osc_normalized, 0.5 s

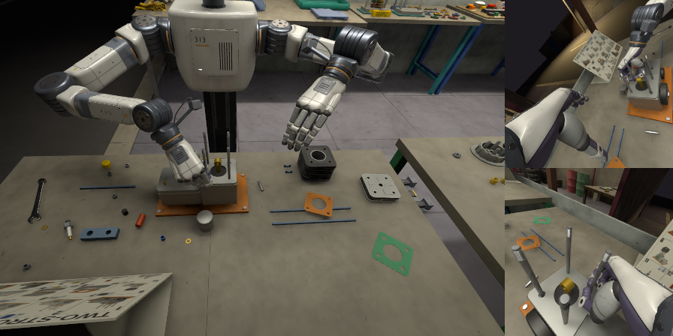R 543 -17 111, -14 39 -91, 94 34 0, 0, tips 22 36 104, 19 53 105, 6 45 63, -10 42 56, -22 42 51. L 543 215 272, 12 -12 -99, -70 69 -17, 96, tips 15 12 123, 21 -106 124, 4 -106 125, -13 -107 122, -28 -104 102. Base. Camera 992 46 626, -69 9 -72, 8 100 5

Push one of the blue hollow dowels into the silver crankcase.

[-0.010, -0.048, 0.078, 0.000, 0.000, 0.000, 0.79, -0.018, -0.033, 0.013, -0.014, 0.077, 0.016, 0.000, -0.005, 0.046, 0.004, -0.004, 0.041, 0.000, -0.011, 0.020, 0.000, 0.000, 0.000, 0.000, 0.000, 0.000, -1.00, 0.000, 0.000, 0.000, 0.000, 0.000, 0.000, 0.000, 0.000, 0.000, 0.000, 0.000, 0.000, 0.000, 0.000, 0.000, 0.000, 0.000, 0.000]
